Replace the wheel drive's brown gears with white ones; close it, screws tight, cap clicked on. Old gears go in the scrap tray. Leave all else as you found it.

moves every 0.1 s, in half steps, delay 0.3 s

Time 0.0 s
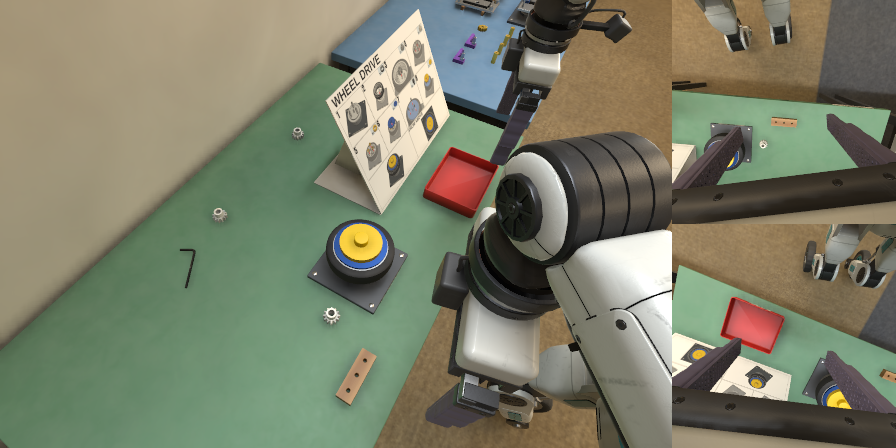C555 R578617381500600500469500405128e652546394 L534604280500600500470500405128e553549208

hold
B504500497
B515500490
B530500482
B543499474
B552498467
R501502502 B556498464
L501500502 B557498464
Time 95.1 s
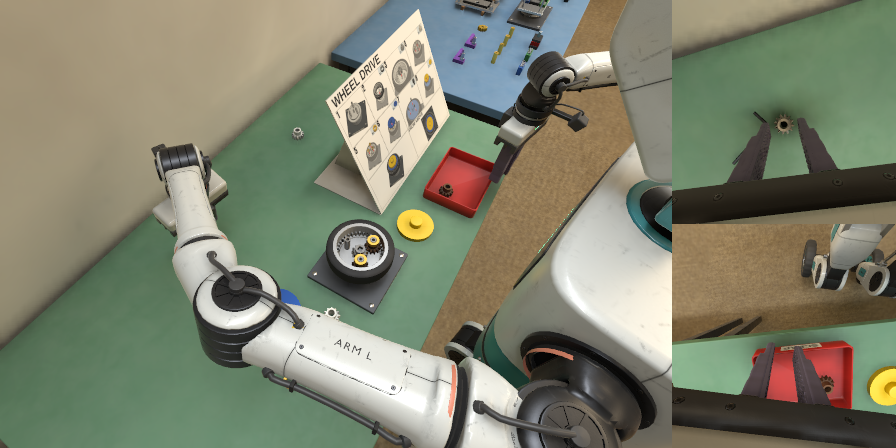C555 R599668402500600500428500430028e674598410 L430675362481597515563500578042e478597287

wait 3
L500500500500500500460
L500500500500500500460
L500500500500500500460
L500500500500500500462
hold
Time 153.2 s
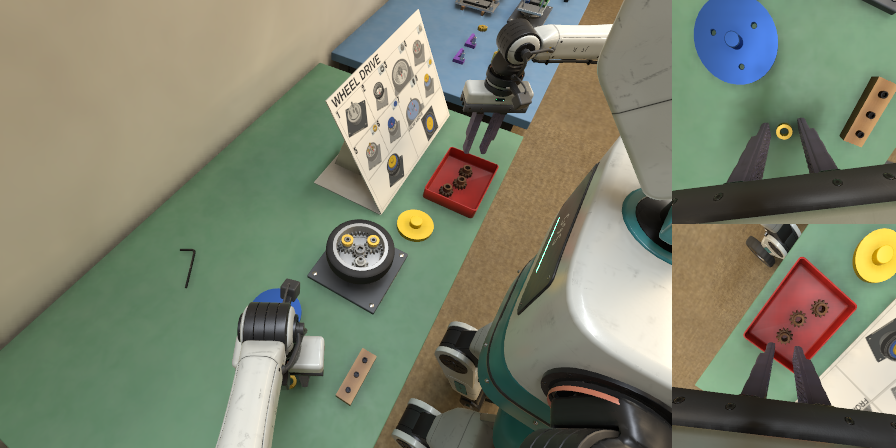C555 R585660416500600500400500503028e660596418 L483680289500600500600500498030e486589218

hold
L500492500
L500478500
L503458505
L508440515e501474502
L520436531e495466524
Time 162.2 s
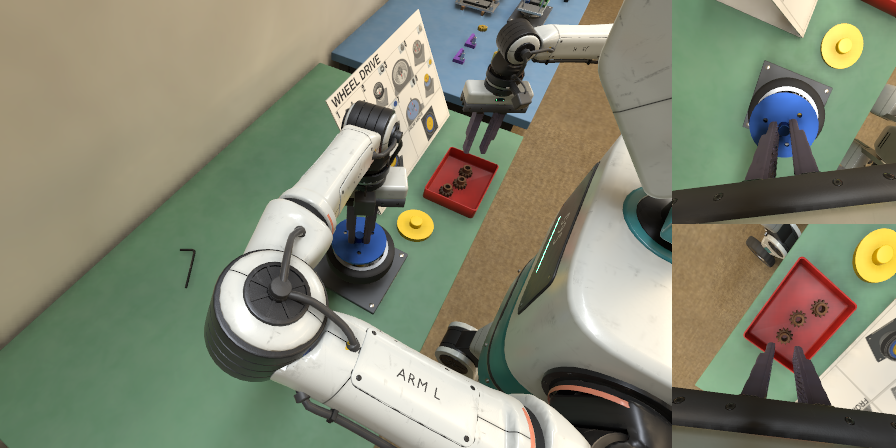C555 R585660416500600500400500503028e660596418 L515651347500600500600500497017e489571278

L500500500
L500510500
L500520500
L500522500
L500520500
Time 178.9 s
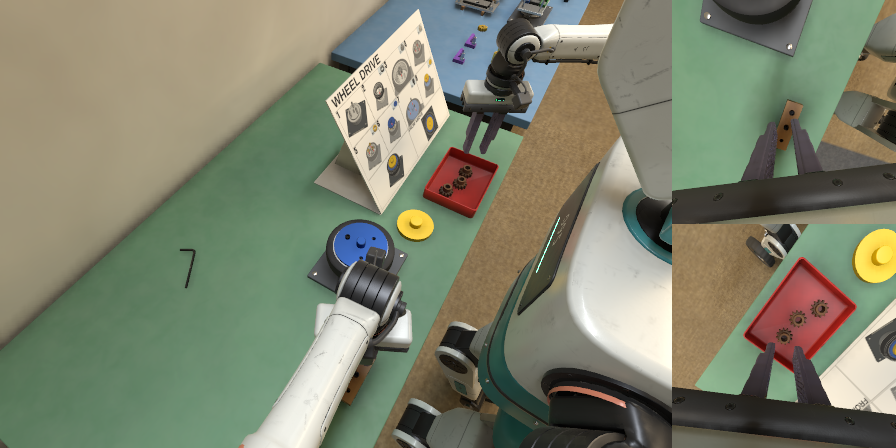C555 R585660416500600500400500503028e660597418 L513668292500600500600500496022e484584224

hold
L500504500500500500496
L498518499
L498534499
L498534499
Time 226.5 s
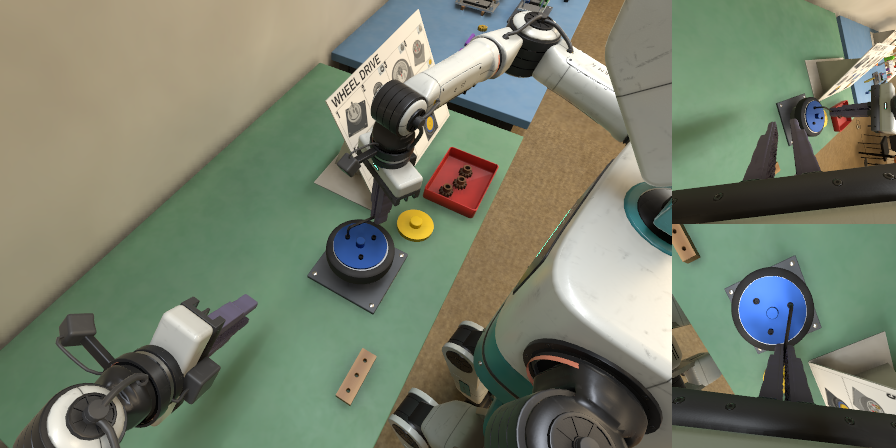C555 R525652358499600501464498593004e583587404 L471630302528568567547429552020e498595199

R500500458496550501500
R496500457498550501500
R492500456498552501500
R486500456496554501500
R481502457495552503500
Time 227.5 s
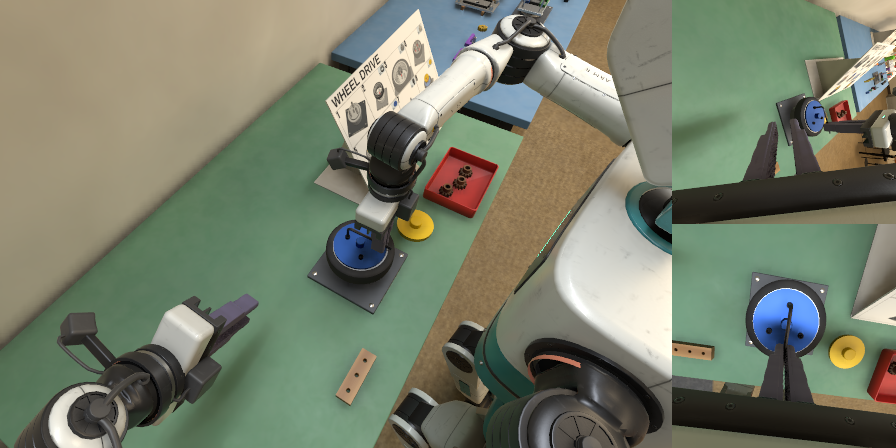C555 R523652341502600502559497580004e573585394 L471629302528569567548429552020e498595199

R456502473496554505500
R452502478498554506500
R451502482498554508500
R448502487498554508500
R446502491500556508500
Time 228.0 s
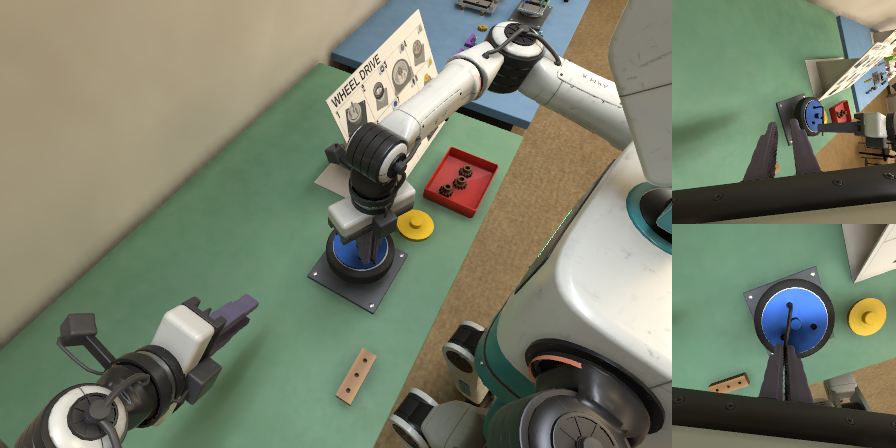C555 R516652336504600501590496542004e568584386 L471629302528569567548429552020e498595199

R445502496500556508500
R446502501500552508500
R455502504502534509500
R468502503
hold
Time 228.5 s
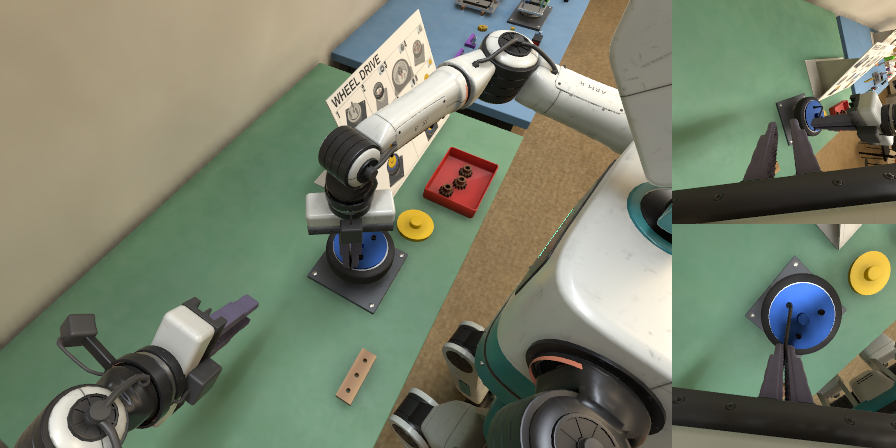C555 R508652334504600500600496495004e565584380 L471629302528569567548429552020e498595199

hold
R465502506500524508500
R455502512500542508500
R452502515502548507500
R450502521502550507500
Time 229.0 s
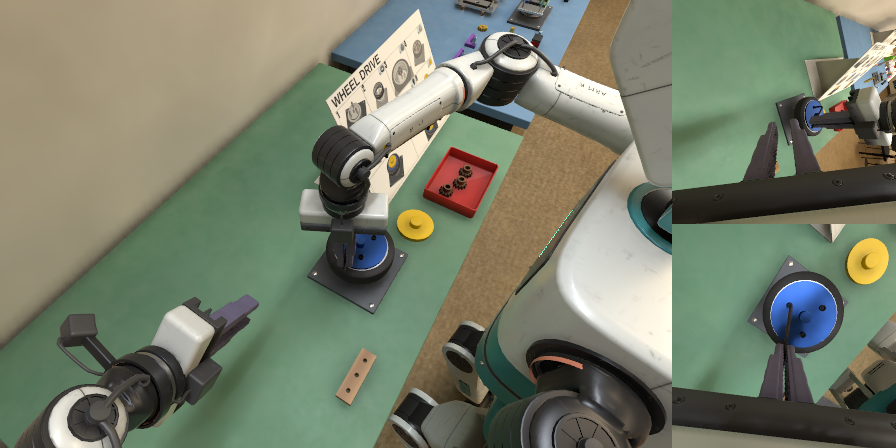C555 R506652334503600500599497485004e564584379 L471629302528569567548429552020e498595199

R451502525502552507500
R452502528504550507500
R462502524504534509500
hold
hold
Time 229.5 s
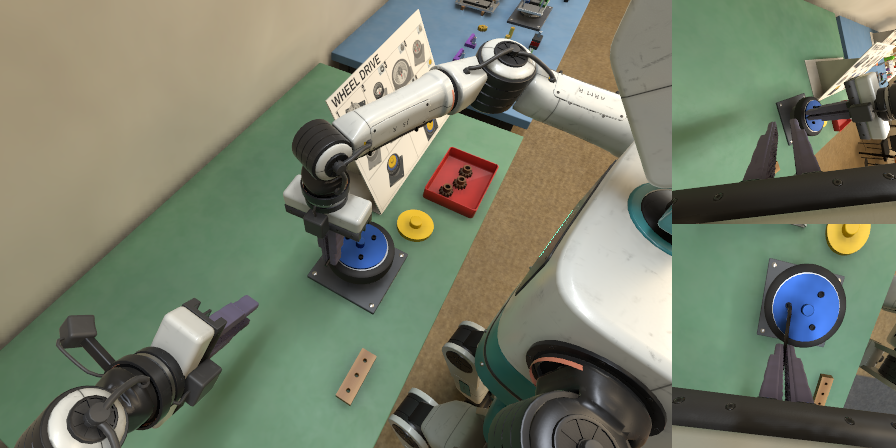C555 R500652337504600498584496447004e562584375 L471629302528568567548429552020e498595199

R485502510504494507500
R495502503504482507500
R507502498503474505500
R514502494499470502500
R512498495
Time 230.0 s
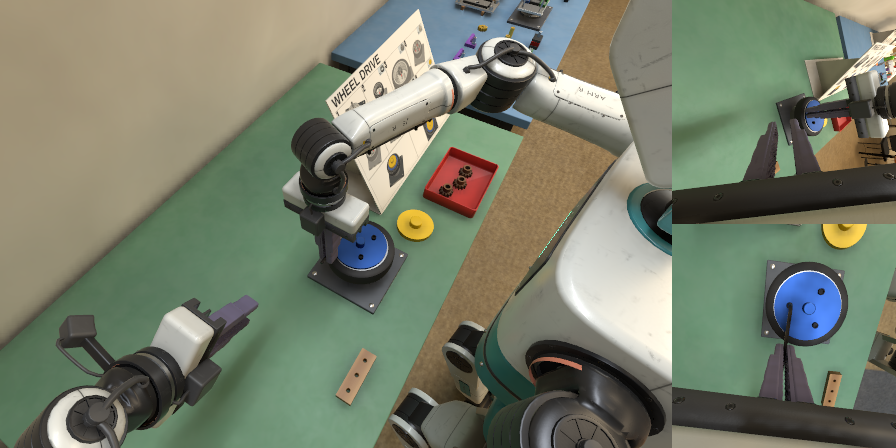C555 R500652337501600500586499448004e563583377 L471629302528568567547429552020e498595199

R502496499500494500500
R500492500
R500488500500494500500
R499484502500470500500
R498480501500442500500
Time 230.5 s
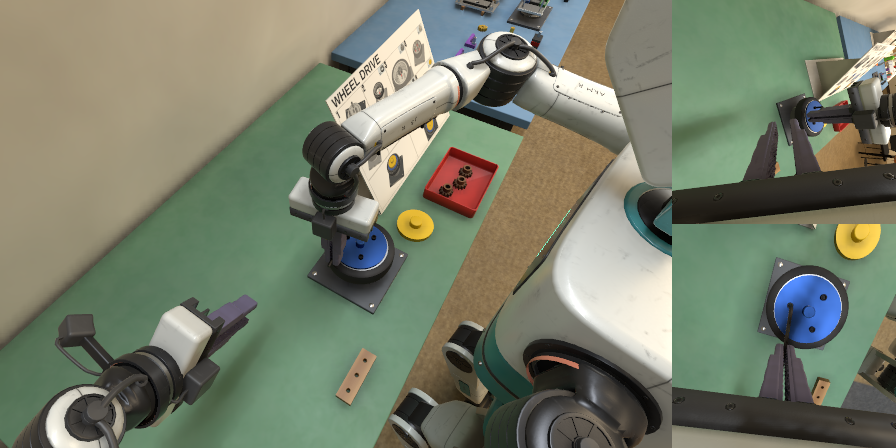C555 R502651336500600500592500460004e564582378 L471630302528568567547429552020e498596199

R498482501500422500500
R497486503500412500500
R496490505500410500500
R498494508500410500500
R498496508500408500500
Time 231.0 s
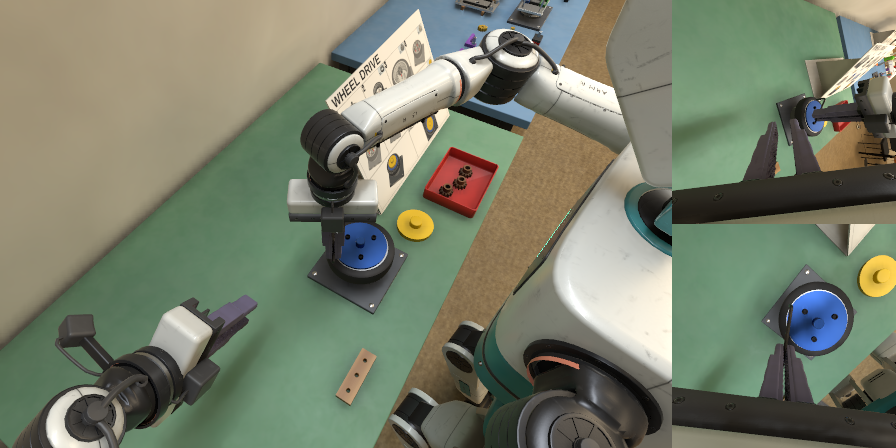C555 R502646336500600500599500517004e564582378 L471630302528568567547429552020e498595199

R496498507500408500500
R495500509500408500500
R495500509499408502500
R495500509499410502500
R495500509500410500500
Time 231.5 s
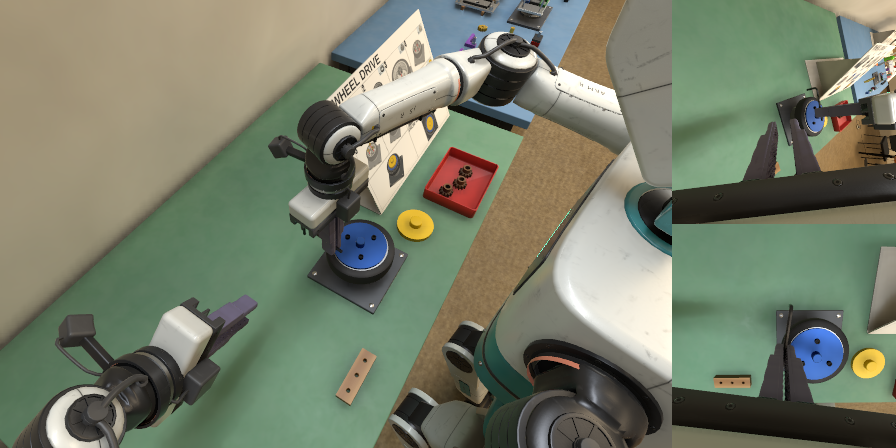C555 R501645338500600500549500587004e564583379 L471630302528568567547429552020e498595199

R495500509500408500500
R496500507500408500500
R495500509500408500500
R495500509500408500500
R495500509500410500500
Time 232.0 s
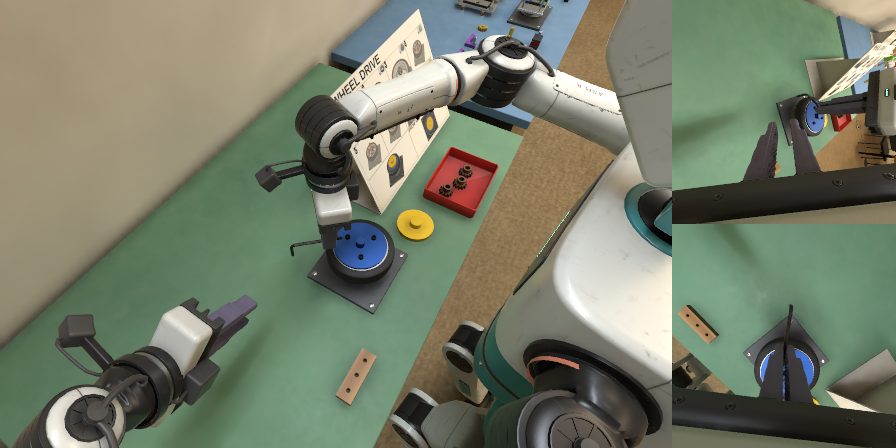C555 R500645341500600500464500593004e564584379 L471630302528568567547429552020e498595199

R495500511500410500500
R495500511500408500500
R495500509500408500500
R496500507500408500500
R496500507500408500500
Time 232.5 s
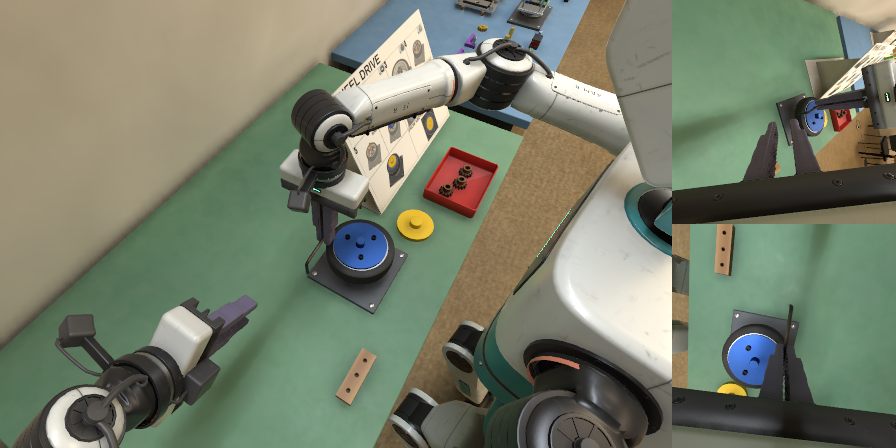C555 R498645344500600500405500532004e564586380 L471630302528568567547429552020e498595199

R496500507500408500500
R496500507500408500500
R496500507500410500500
R498500508500412500500
R498500508500422500500
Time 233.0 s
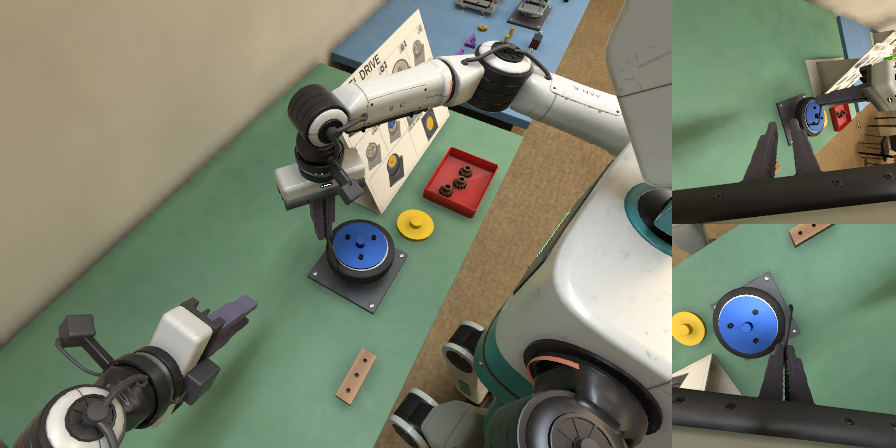C555 R497645346500600500416500446004e564586379 L471630302528568567547429552020e498595199

R498498506500440500500
R499498504500466500500
hold
R500500500
hold
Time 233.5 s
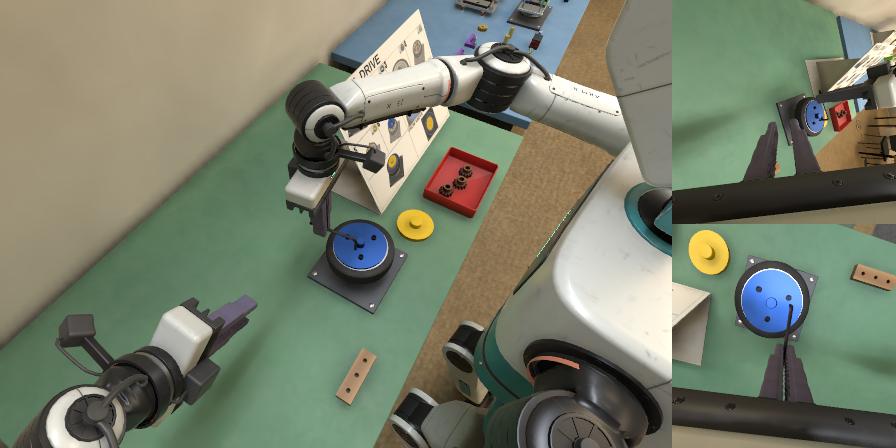C555 R496645347500600499463500407004e564587379 L471630302528568567547429552020e498595199

R501502498500496500500
R503506484500478500500
R506510471500462500500
R507512469502456501500
R506514473500458500500
R503518482500474500500
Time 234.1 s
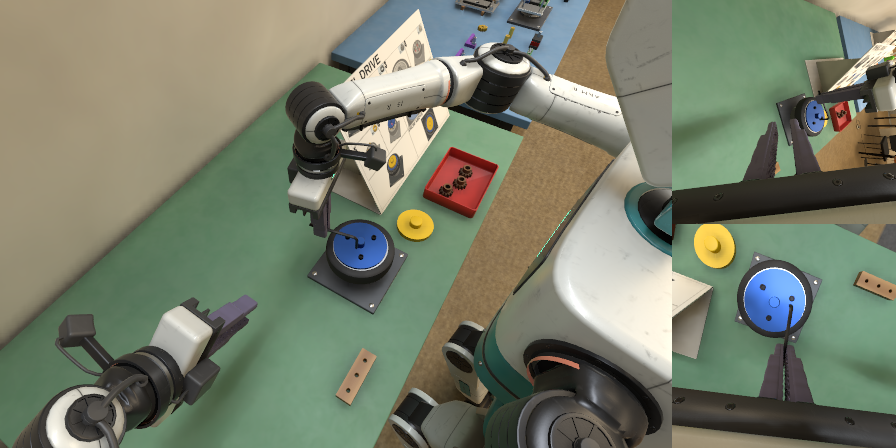C555 R497646345500600500475500403004e563587379 L471630302528568567547429552020e498595199

R502520492
R501514498
R500508500
R500506500
R500506500
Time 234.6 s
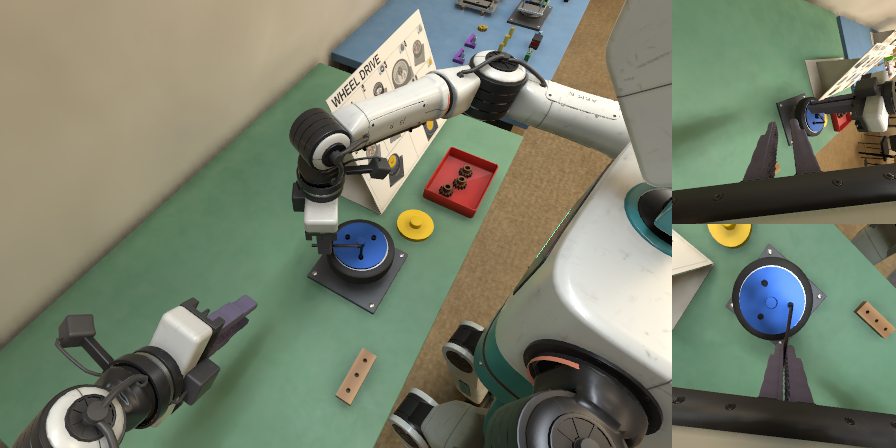C555 R498651340500600500499500400004e562590378 L471630302528568567547429552020e498595199

hold
R500502500
hold
hold
R502502513499522502500
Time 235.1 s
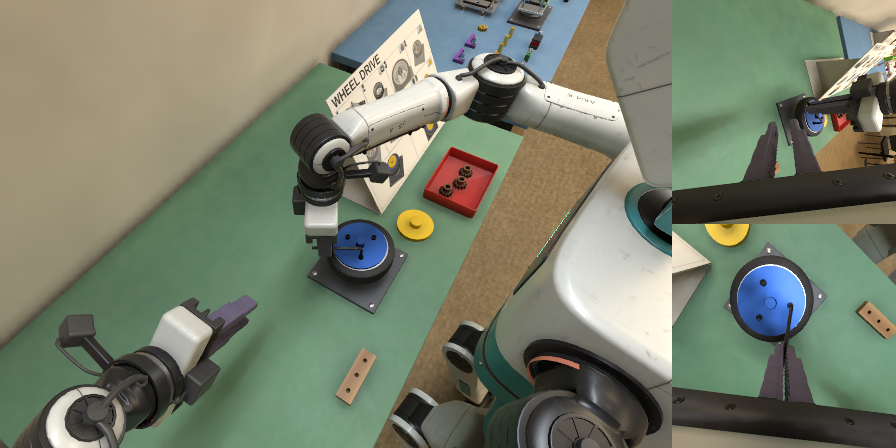C555 R498652340500600500499500400004e562590378 L471630302528568567547429552020e498595199

R504502528499544502500
R507502533498552499500
R509502532500552500500
R514502529502552501500
R516502530502552499500
R521502527501552498500
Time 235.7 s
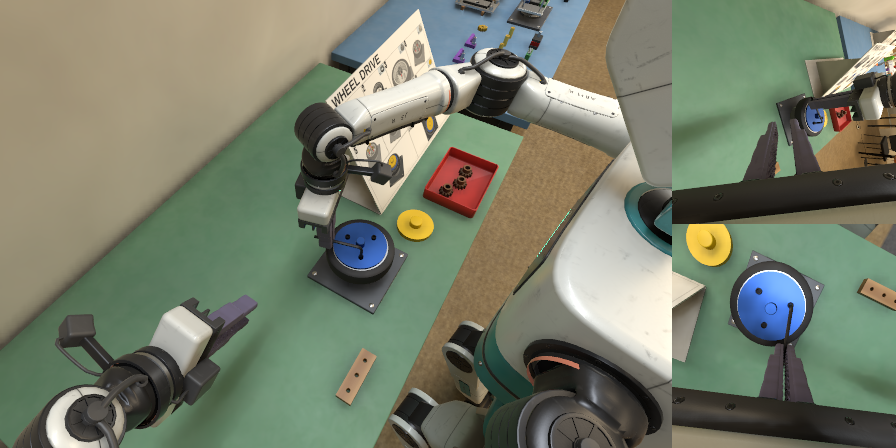C555 R499652346500600499463499407004e565590383 L471630302528568567547429552020e498595199

R524502526501552498500
R526502524501552498500
R529502521501552498500
R532502518501552496500
R535502516501552496500
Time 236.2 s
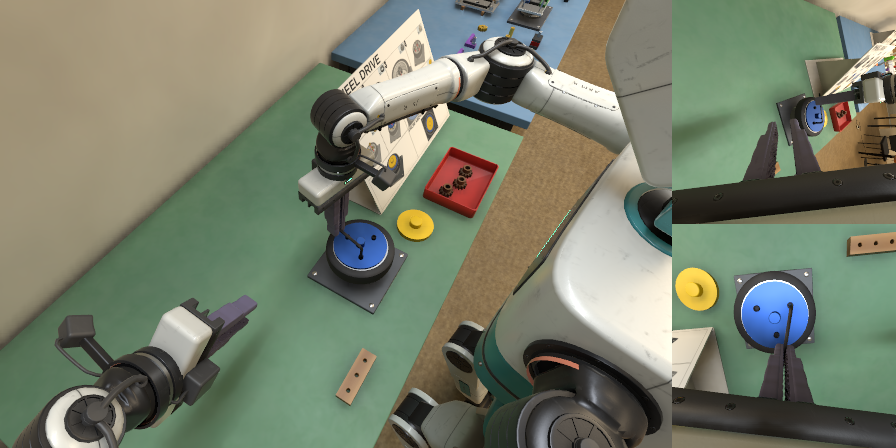C555 R504652353499600500423499437004e570590391 L471630302528568567547429552020e498595199

R536502513499552498500
R539502509499552498500
R540502505499552496500
R541502502500552494500
R541502495499552496500
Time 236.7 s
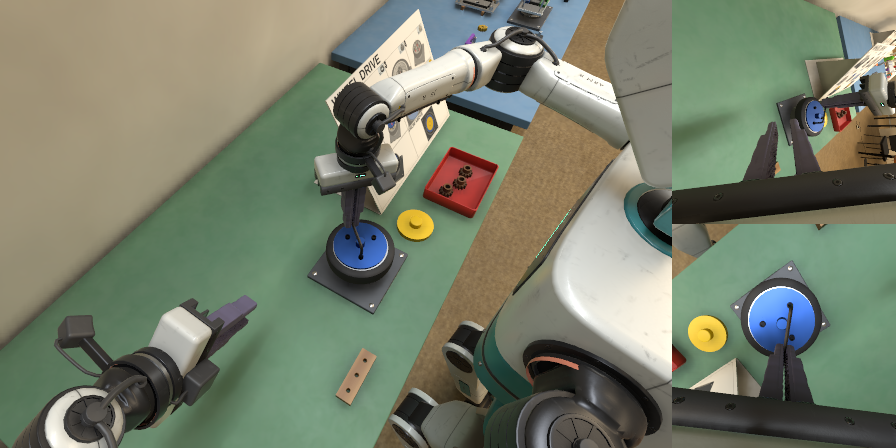C555 R512652357498600500402498482004e576590398 L470630302528568567547429552020e498595199

R542502493499554496500
R541502487497554495500
R540502485497552495500
R539502480497552495500
R538502476497554495500
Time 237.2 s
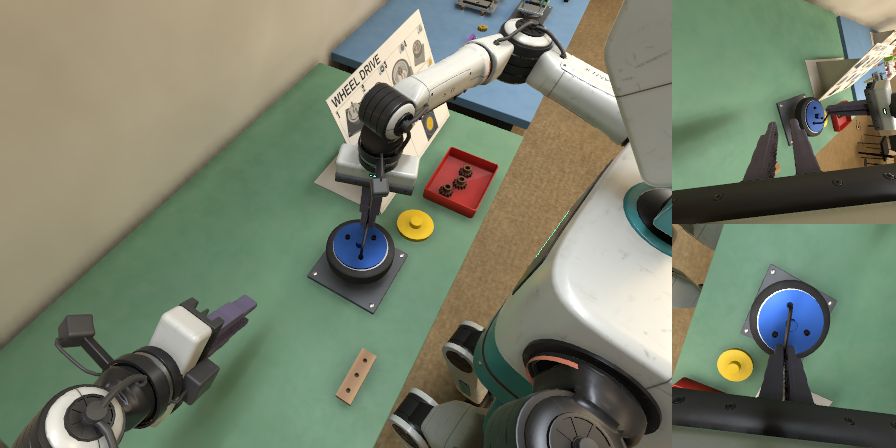C555 R520652356498600501405498532004e581589402 L470630302528568567547429552020e498595199

R536502471497554497500
R532502468497552497500
R530502463495552496500
R528502460495554496500
R523502457495554496500
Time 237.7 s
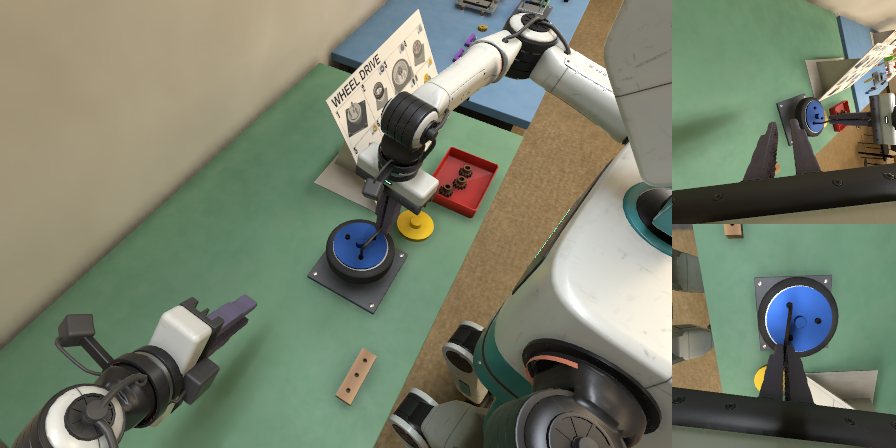C555 R527652352498600502432497573004e582587403 L470630302528568567547429552020e498595199

R520502454494554498500
R515502450494554498500
R511502449494554498500
R505502447494554498500
R499502446494554500500
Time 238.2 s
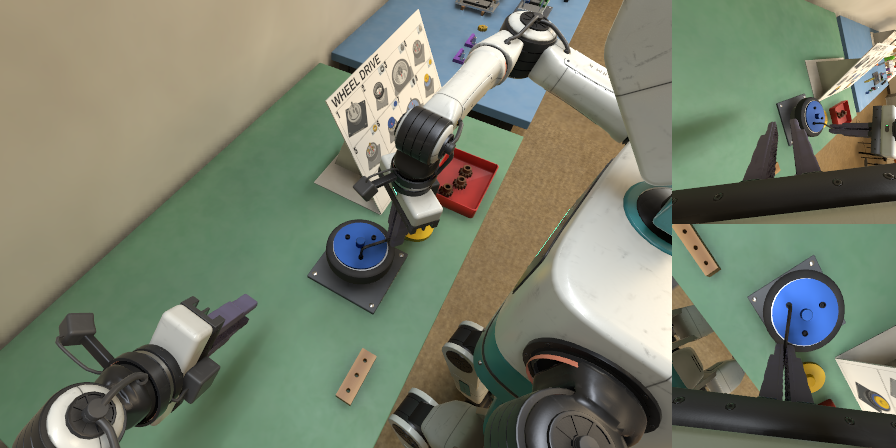C555 R531652344499600503476497597004e579586400 L471630302528569567547429552020e498595199

R495502446491556502500
R488502447491556502500
R482502447493554502500
R478502448493556502500
R471502448493556504500
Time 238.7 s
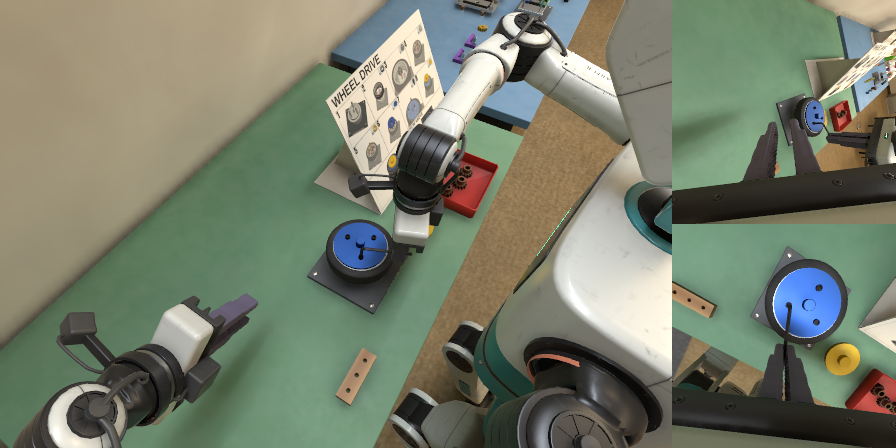C555 R532652336501600503526497597004e574584395 L471629302528569567548429552020e498595199

R468502453494552505500
R473502463494534507500
R479502473
hold
hold
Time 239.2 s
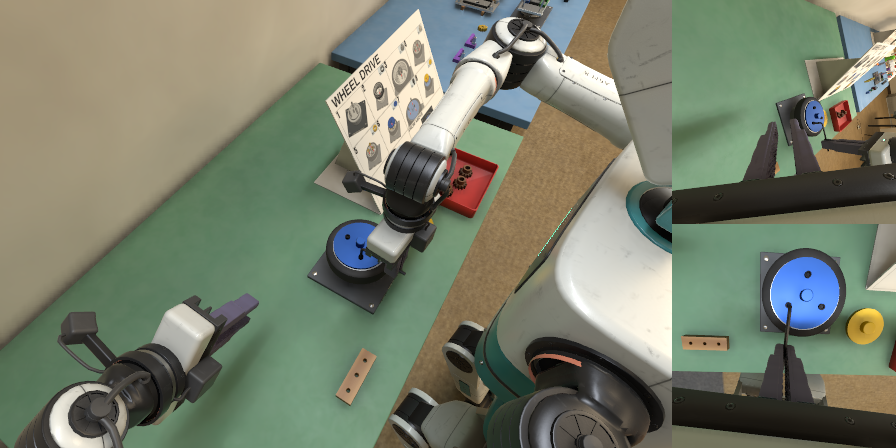C555 R529652330503600503563496577004e570583388 L471629302528569567548429552020e498595199

R489502486494492505500
R499502496493482504500
R505502506494474505500
R509502513497470503500
R505498510498482499500
